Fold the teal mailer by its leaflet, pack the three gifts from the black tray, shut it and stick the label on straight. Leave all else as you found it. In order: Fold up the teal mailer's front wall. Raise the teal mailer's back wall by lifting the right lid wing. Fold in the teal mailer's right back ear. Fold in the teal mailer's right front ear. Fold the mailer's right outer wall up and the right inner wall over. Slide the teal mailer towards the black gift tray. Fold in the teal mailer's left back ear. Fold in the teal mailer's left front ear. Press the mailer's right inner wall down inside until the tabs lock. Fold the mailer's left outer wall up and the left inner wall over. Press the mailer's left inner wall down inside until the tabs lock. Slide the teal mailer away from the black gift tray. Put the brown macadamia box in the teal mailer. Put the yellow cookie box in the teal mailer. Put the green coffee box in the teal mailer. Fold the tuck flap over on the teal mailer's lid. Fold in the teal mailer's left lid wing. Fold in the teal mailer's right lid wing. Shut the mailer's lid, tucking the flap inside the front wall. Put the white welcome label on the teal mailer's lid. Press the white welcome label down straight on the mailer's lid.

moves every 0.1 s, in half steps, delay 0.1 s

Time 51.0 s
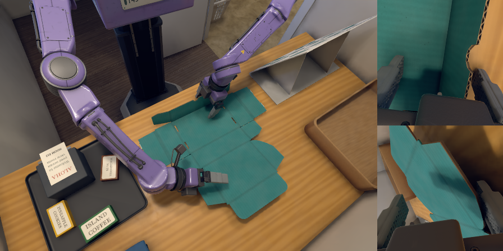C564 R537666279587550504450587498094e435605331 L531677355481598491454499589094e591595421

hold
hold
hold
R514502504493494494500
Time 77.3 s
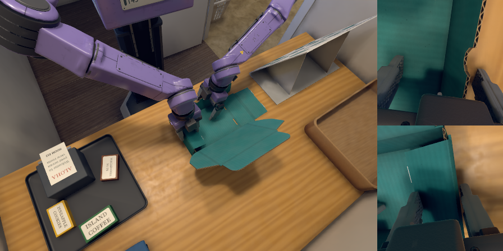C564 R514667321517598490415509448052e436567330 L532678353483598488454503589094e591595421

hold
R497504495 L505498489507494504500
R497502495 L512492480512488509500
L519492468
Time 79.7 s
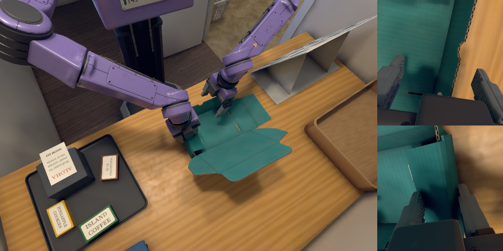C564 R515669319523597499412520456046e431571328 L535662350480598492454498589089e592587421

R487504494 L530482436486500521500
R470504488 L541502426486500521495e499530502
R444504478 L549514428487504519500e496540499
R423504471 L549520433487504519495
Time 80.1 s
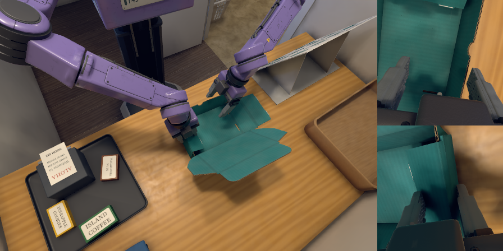C564 R513669319523597499412520456044e430571328 L538656342471595486455499589079e593587423

R409504467499498502500e422498495 L551524433487506519500
R406504464e418502498 L551526435487506517495
R406502464e417502502 L551528435485506517500
R406502464e420504505 L549528435485508517495
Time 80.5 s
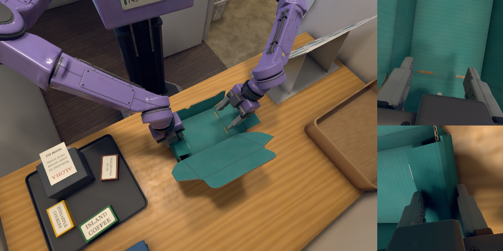C564 R500669314523597499413520456044e418570327 L546659331461590481458501591069e592594421

R406502466e419504509 L541532432482512514500
R408502467e422508512 L532534428478518511495
R419502470 L514538425473526507500
R436502476 L500540423469532506495
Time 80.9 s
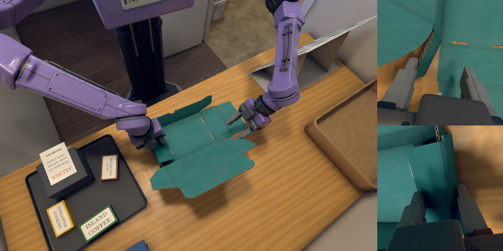C564 R486668309523597499413520456043e404571328 L554664321452584476464506593059e587601416

R461506485 L489544427466536501500
R479508492 L482544431465538499495
R493510496 L480538443469534498500
L481530455476526498495
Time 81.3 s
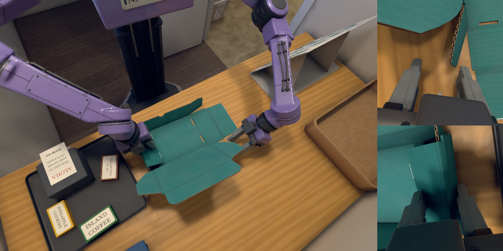C564 R478669306523597499413520456043e398571330 L553671309444578472482522596049e575607405

R497510497 L485520471484516498500
L492510483492508500495
L498504493
R498508499499498502500 L501502496500500500495
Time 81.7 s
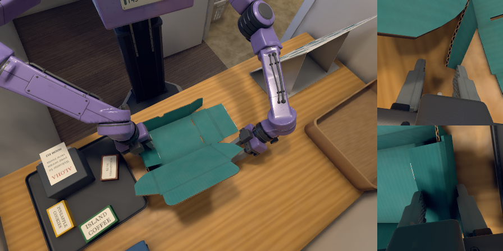C564 R477669306523597500413520456043e398571330 L550675303441575470494532594039e565609398

hold
L501500498501500498495
hold
L500500500500500500495
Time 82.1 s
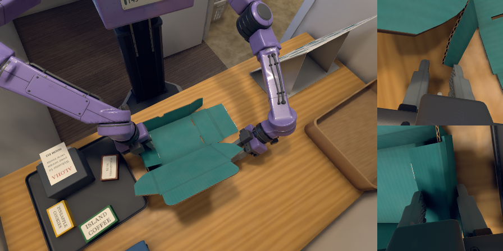C564 R477669306523597500413520455043e398572330 L550675303441575470494532594030e564609397

hold
L501502498500500500495
hold
L499500498500500500495
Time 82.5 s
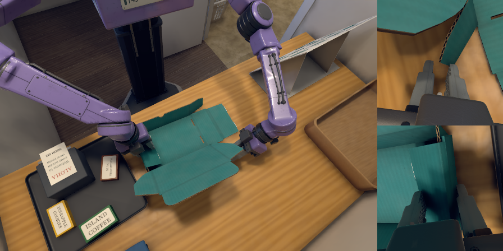C564 R477669306523597500413520455043e398572330 L551675303441575470494532594020e564609397

R500500500500500500500 L500500500
L500500500500500500495
hold
L500500500500500500497
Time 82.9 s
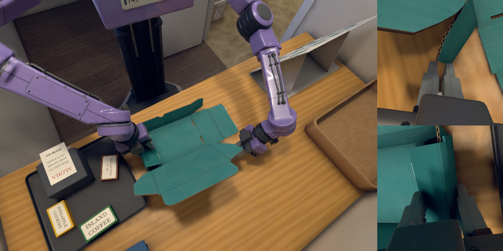C564 R477669306523597500413520455043e398572330 L551675303441575470494532594009e564609397

hold
L500500500500500500495
R501502498501502496500 L506500502
R499504496505506491500 L514500504
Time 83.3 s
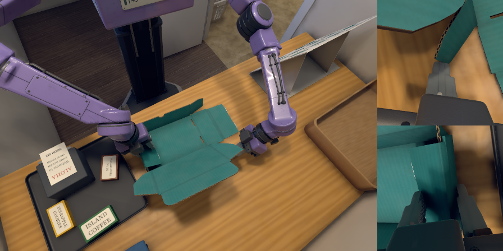C564 R477669306523597500413520455043e398571330 L551675303441575471494532594000e564609397

R499506496508506486500 L521498506
R499508496509504484490 L525496507
R500506500506502487490 L521498506
R498506501501500496490
